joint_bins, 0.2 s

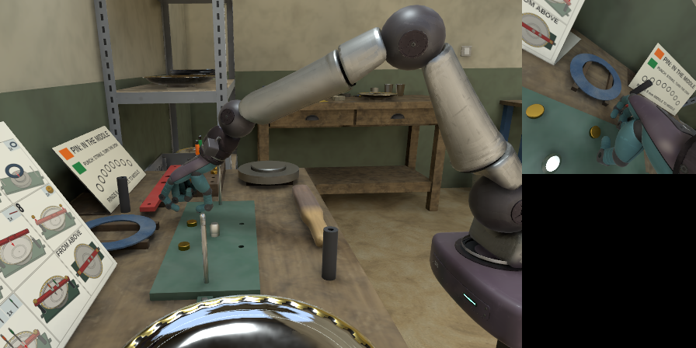R joints 0 35 -23 82 31 31 -25, 666 -147 835, 0 -1 -100, 98 -20 0, 23, tips 16 21 107, 17 73 108, 7 44 69, -10 40 62, -22 39 56. Torso joints 486. Base. Camera 538 633 1147, -4 -96 -28, -100 5 -1

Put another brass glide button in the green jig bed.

151 141 130 97 132 147 124 60 128 128 128 128 128 128 127 127 130 128 128 129 129 128 129 128 128 128 128
